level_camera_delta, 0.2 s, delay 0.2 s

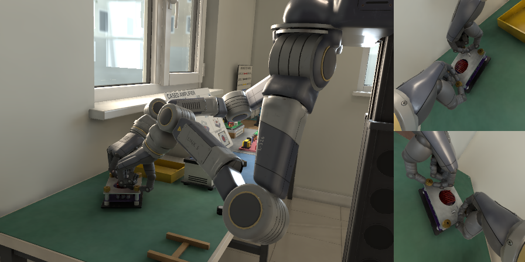R -200 349 910, -7 99 -9, -69 -11 -71, 0, tips 16 42 103, 20 51 105, 7 45 63, -10 43 56, -22 42 51. L -140 343 808, 0 100 0, 94 0 -35, 7, tips 19 -31 106, 18 -62 108, 7 -44 71, -10 -41 63, -21 -40 57. Base. Camera 386, 1 21 98, 100 -5 0

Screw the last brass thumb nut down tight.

R502516504502500498500t502504500i501494499m500499500r500500500l500500501 L499501501500500500493t498487496i502514496m500500500r500500499l500500500 B500500500
